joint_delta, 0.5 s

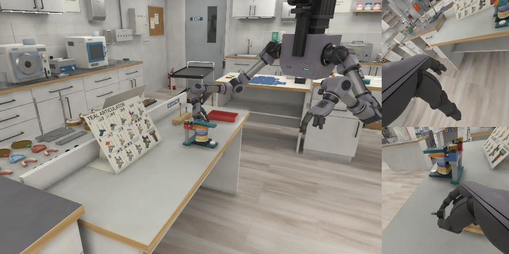R joints 29 28 64 72 -91 -21, 521 -336 54, -40 54 -74, 87 48 -12, 11, tips 14 28 124, 22 64 126, 5 44 64, -12 41 57, -27 39 53. L joints 7 41 129 40 -89 16, 470 360 214, 0 0 -100, -98 18 0, 96, tips 15 10 124, 26 -103 125, 5 -104 125, -11 -40 66, -27 -37 59. Torso joints 733. Base. Camera 1535 919 650, -54 -76 -37, -82 58 0

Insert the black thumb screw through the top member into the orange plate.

R502567683579435675489t504515496i499487495m500501498r500501499l500501498 L500500500499500500500t500500500i500500500m500500500r500500500l500500500 B500500500
